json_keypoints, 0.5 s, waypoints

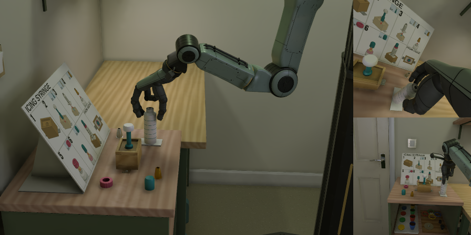R 537 193 110, 0 0 -100, 98 -20 0, 53, tips 19 20 148, 31 93 150, 8 93 150, -13 48 80. Camera 100 1519 703, 23 -89 -40, -97 -26 1
{"arm": {"points": [536.9, 193.5, 229.5, 500.6, 200.6, 109.6, 572.5, 186.1, 109.4], "thumb": [19.5, 20.3, 148.4], "index": [30.7, 92.8, 150.2], "middle": [8.5, 92.6, 149.7], "ring": [-13.5, 48.1, 79.5]}}

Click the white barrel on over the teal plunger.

{"arm": {"points": [536.6, 193.3, 220.4, 508.3, 199.2, 100.4, 565.0, 187.7, 100.5], "thumb": [19.5, 25.8, 148.4], "index": [30.7, 81.1, 150.2], "middle": [8.4, 82.7, 149.7], "ring": [-13.5, 48.1, 79.7]}}
